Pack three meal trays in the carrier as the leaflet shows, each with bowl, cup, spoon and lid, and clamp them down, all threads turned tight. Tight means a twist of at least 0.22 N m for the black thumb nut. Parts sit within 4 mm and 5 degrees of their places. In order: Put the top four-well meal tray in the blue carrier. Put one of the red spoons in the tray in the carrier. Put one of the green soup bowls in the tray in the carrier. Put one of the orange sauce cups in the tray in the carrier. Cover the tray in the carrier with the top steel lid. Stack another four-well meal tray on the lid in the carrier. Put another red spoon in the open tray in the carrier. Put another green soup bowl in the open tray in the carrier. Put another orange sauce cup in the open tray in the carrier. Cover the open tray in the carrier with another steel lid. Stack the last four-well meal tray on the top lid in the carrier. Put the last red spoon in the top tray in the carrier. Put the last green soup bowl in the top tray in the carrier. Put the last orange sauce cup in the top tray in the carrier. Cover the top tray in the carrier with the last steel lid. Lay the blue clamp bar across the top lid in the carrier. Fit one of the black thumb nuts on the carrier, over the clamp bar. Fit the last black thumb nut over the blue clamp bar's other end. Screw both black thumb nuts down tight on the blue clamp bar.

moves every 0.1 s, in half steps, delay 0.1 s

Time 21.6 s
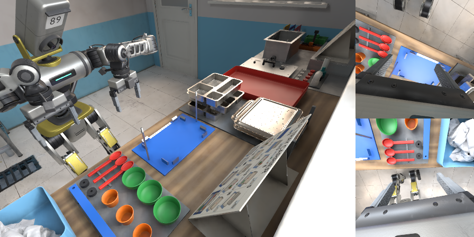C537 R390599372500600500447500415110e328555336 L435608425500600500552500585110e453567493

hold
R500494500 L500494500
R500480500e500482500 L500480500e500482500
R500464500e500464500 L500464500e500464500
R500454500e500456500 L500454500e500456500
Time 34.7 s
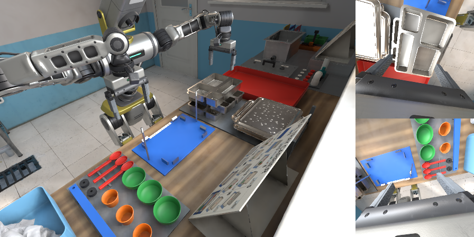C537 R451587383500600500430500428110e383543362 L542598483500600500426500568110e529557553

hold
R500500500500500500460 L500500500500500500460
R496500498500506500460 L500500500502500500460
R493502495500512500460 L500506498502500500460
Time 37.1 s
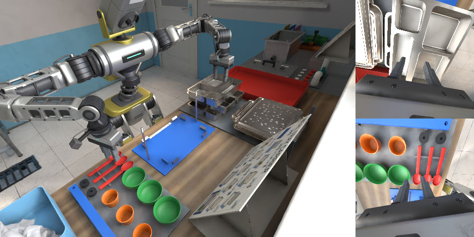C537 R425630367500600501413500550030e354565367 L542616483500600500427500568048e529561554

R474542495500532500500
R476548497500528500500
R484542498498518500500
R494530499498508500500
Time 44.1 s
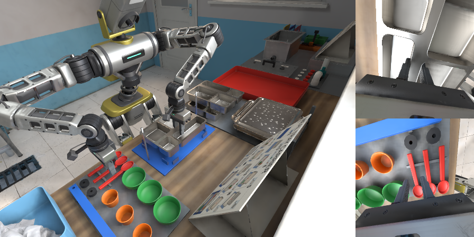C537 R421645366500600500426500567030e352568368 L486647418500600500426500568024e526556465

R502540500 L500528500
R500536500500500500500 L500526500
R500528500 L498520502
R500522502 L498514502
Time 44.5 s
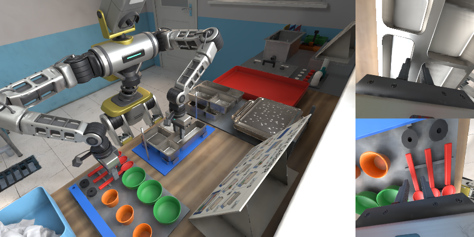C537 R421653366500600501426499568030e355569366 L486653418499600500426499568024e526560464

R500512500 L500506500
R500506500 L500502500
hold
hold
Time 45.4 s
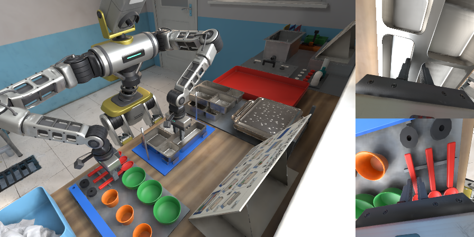C537 R421655367500600501426499568013e355570366 L486655418500600500426500568024e526561464

L500500500500500500520
hold
hold
hold
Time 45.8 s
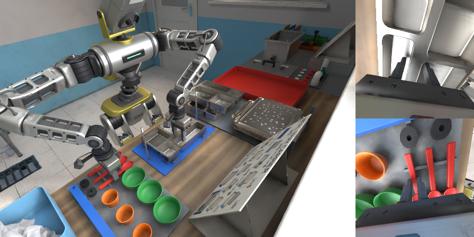C537 R421655367500600501426499568013e355570366 L486655418500600500426500568044e526561464

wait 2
R500488500 L500488500
R500474500 L500474500
R502450500 L500458500
R506428501 L504446502500498502500
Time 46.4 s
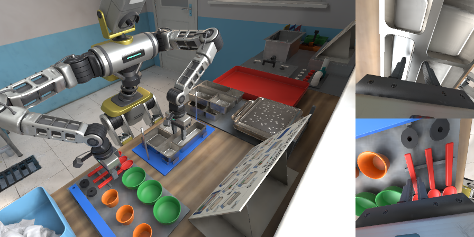C537 R421651367500600501426499568013e353569367 L486651418500600500426500568044e526558465

R512410501 L517444512503490504500
R518398504 L532450520507482507500
R524394505500500502500 L549462530509474509500
R529396508 L558472538508470513500e534488565
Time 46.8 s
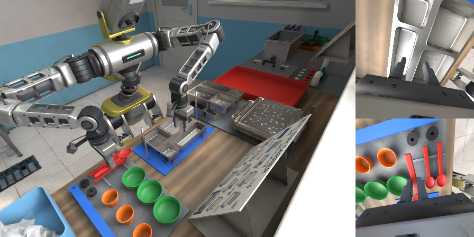C537 R424630367500600500426500568013e353566367 L490639421496600503420495560044e532553474

R534398514e532462484 L559478540508468515500
R540402519 L558480539508466515500
R547410526 L558478539508466515500
R556418535 L558476539506466515500
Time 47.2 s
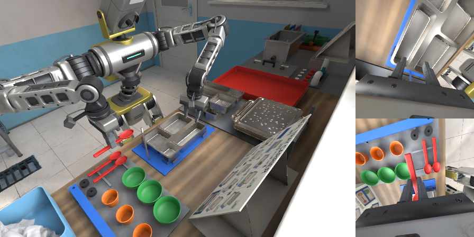C537 R432608370500600500426500568013e362557364 L503634430483598507409482538044e538552490

R567430545 L557476541504466515500
R574442552 L555476543504468517500
R579454558e593444496 L551474545504468517500
R583466561 L549474546502466516500
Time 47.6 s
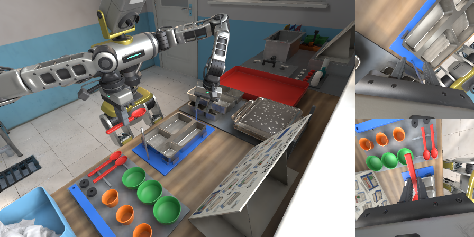C537 R445595379499600500426499568013e376549361 L514630438472596504406471516044e541553503

R587480561 L546474548502466516500
R589492562 L544474550500468516500
R589504560 L542474550498468516500e490504577
R587516559 L540474551498466516500
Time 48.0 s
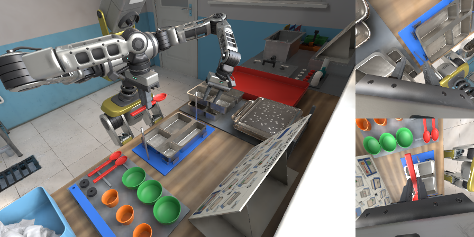C537 R466590394499600500426499568013e404539364 L525623450458591495410458490044e541555524

R584532557e595496528 L538472553498466516500
R578550552e587506529 L537474555496468518500
R565570542 L537474557494468515500
R554584535 L537474557494468515500
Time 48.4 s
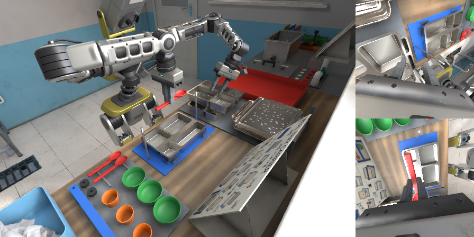C537 R484598406499600500426499568013e424541370 L534617462450584480421446469044e536559542

R543594528 L535474555494468515500
R536600521 L534476551492470513500
R528604516 L525480539495476509500
R520604515 L515488526497486506500
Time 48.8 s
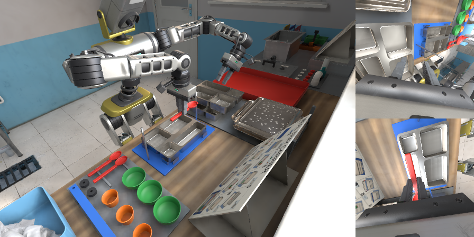C537 R493619412499600500426499568013e435551373 L542612473449578464436437456044e530564554

R515596510 L509496511498494502500
R511584507e523540511 L504498502
R505560505
R502536500
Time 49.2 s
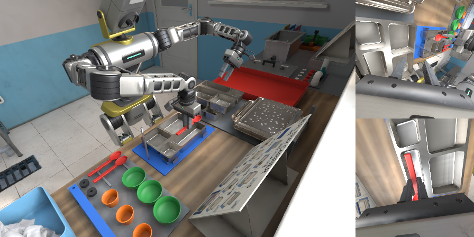C537 R496637414499600500427499568013e440559375 L543610476449576460439435454044e529565556

R500516500
hold
hold
R500510500500502500500
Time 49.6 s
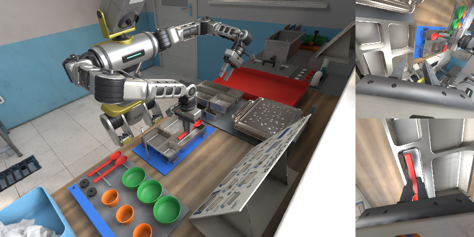C537 R496642415499600500426499568013e441562376 L543610476449576461439436454044e529565556

R500520500
R500532500
R500540500500500498500
R500542500
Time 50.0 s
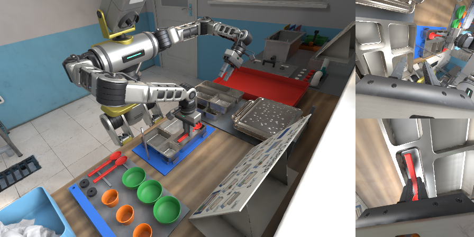C537 R496648414499600500427499568013e442564376 L543610476449576461439436454044e529565556

R500538502
R500530500
R500522500
R500512500
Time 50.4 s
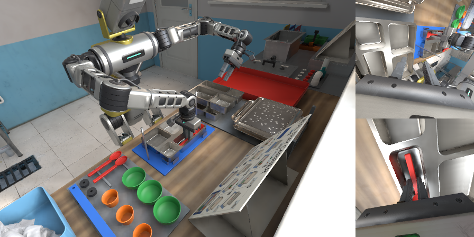C537 R496656415500600500427500568013e443570377 L543610476449576461439436454044e529565556

R500506500
hold
R500500500500500500510
R500500500500500500506
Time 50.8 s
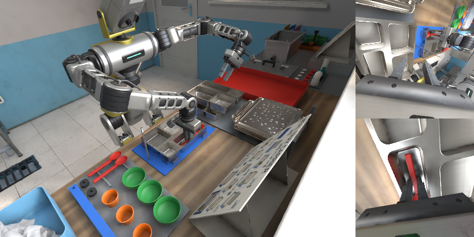C537 R496656415500600500427500568014e443570377 L543610476449576461439436454044e529565556

hold
hold
hold
hold
R500488500 L501492506500500504528
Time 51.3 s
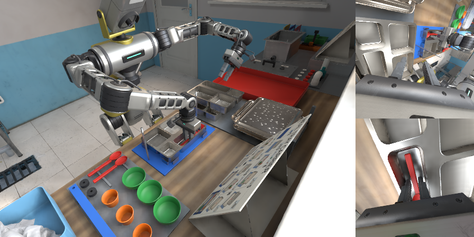C537 R496656415500600500427500568019e443570377 L543610476449576461439436454044e529565556

R500472500 L506486515497498506500
R500456500 L516490532490496513500
R499446496 L524498547483494520500
R494448481500496500500 L530506550481486522500
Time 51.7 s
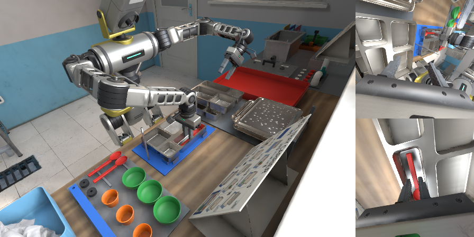C537 R496648414500600500427500568019e441565376 L546609482443568454447427457072e527567558

R489458460500490500500 L533508544481480520500
R482472431500482502500 L532512534484476518500
R476486406500474502525 L533514524484472514500
R473492394500472500500 L536516517486470512500
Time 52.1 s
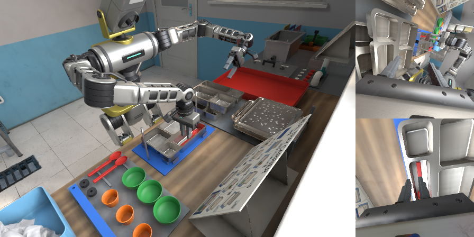C537 R492641400500600500419500558020e432562369 L554611490445553436465415460072e523569562

R471494392500472500500e440494466 L537518511487470510500
R471494392500470500500e445492473 L538522505487468508500
R473492394500470500500e448498477 L540524503487468508500
R473492394500470500500 L538522501487468506500
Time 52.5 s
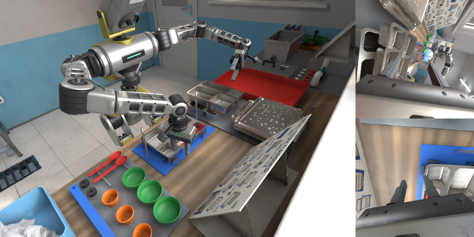C537 R486639377500600501408500539044e419561362 L562615492459542419481409462072e522571564

R473492392500470500500 L539524497489466505500e493500507
R473490392498470500500 L537524497490464503500e493498507
R473490394498470500500 L537524495490466503500e495498505
R475488394500470500500 L535524492490466503500e495502505
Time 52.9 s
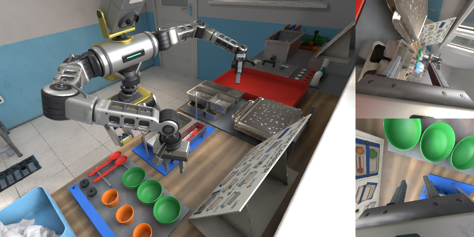C537 R481638356500600500402500521044e413561360 L569620491477535409492406466072e521571565

R477486396500472500500 L535524492490466501500e495502505
R478494406498474500500 L533522492490466501500e495500505
R481506423498478500500 L533522492490464499500e498498504
R488518452 L533522492490464499500e502498500
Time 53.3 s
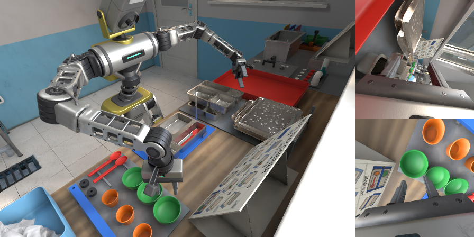C537 R475636333500600501400500499044e410564359 L578625489505526404502403474072e520571565

R495522479500494502500 L533524492492466499500e504500497
R499516496 L533522490492466499500e509502493
L536522488490464497500
R502500500 L538522483490466497500
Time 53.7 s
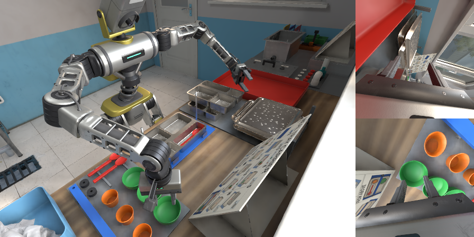C537 R474640330499600501400499497044e411566359 L584630487527521406506402480072e521571564

L537522476492468497500
L529518475496478498500e519508476
L518512482500488500500e512508483
L509502489e505506491
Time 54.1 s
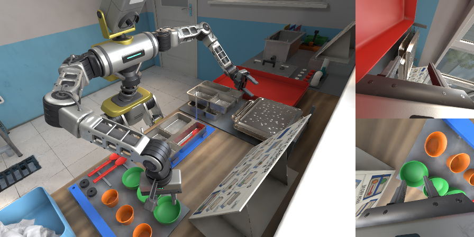C537 R475640330499600500400499497044e412567359 L591635483545516412508401486072e526572559

Le502502498
L502500500
hold
hold
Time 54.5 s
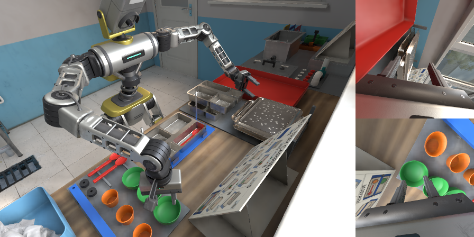C537 R475640330499600500400499497044e411567359 L592635482546516413508401486072e527573558

R500508500
R502520500
R504532500498498498500
R502538500
R500540500500500500500
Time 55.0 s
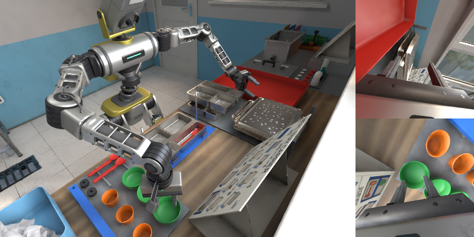C537 R475643330500600500400500496044e412569359 L592635482546516413508401486072e527573558

R500536500
R500530500
R500522500
R500512500
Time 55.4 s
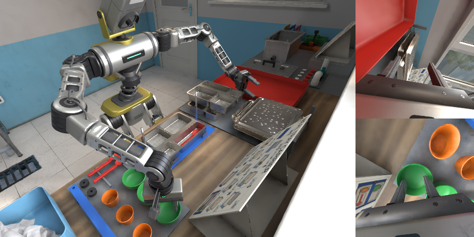C537 R475652330500600500400500496044e414573360 L592635482546516413508401486072e527573558

R500504500
R500502500
R500502502500500500513
hold
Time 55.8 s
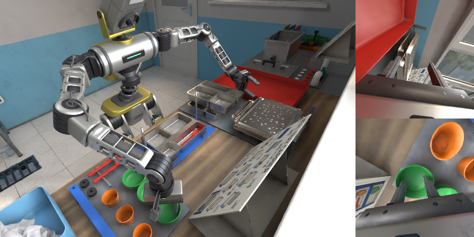C537 R475653330500600500400500496046e414574360 L592635482546516413508401486072e527573558

R500500500
hold
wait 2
R500488500
R502476500
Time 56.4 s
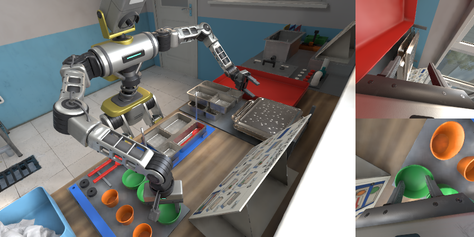C537 R475653330500600500400500496054e414574360 L592635482546516413508401486072e527573558

R508460503
R517452510
R535462529
R552478551
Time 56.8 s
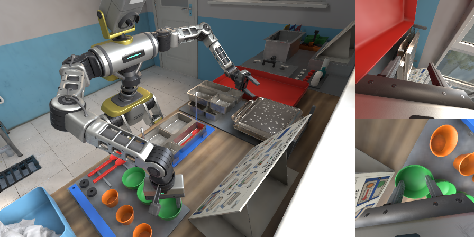C537 R477645331500600500400500496054e414570360 L592635482546516413508401486072e527573558

R551486573
R539486590
R522484599
R505484601e494472499
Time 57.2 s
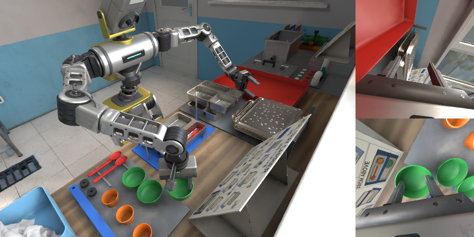C537 R488641349500600500400500496054e419566362 L592635482546516413508401486072e527573558

R493482602e494468499
R489484603
R485484603
R481484602
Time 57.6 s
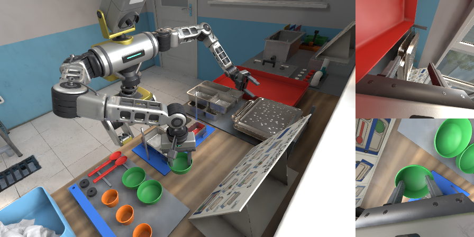C537 R486637372500600499400500496054e418560362 L592635482546516413508401486072e527573558

R475484602
R469486599
R462486596
R452488591
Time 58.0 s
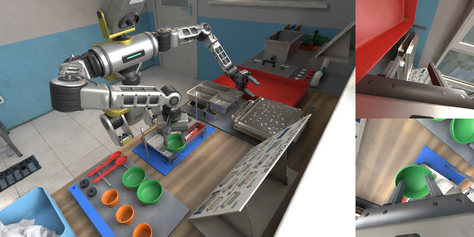C537 R480634394500600499400500496054e419556363 L592635482546516413508401486072e527573558

R439488581e496480501
R431490570e492480501
R433502550
R444516531
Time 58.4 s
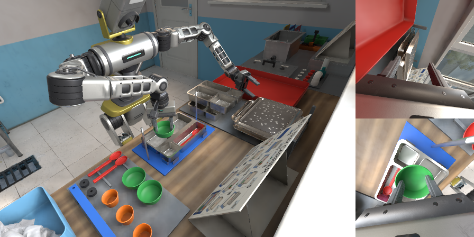C537 R467632410501600499400501496054e417553363 L592635482546516413508401486072e527573558

R464524518
R485524508
R496514501
hold
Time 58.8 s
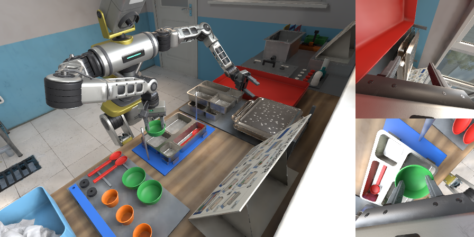C537 R460636414500600500400500496054e417555362 L592635482546516413508401486072e527573558

hold
hold
R502502500
R500512500
R498522500500498500500
